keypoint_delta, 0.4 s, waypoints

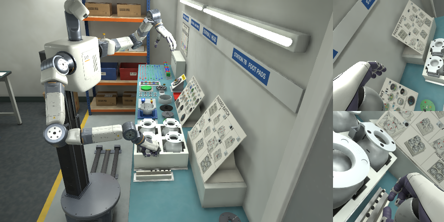R -48 802 989, 5 100 2, 96 -5 26, 4, tips 18 33 107, 18 61 108, 6 44 74, -10 40 66, -21 39 59. L -5 357 1564, 0 100 0, -81 0 59, 96, tips 15 21 118, 21 -114 119, 4 -115 121, -13 -115 117, -28 -113 96. Base. Camera 929, 2 47 88, 100 -4 0

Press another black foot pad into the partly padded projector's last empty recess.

R499573501505500500497501497t500500500i500500500m500500500r500500500l500500499 L500500501t500500500i500499499m500499499r500501500l500500500 B500500500
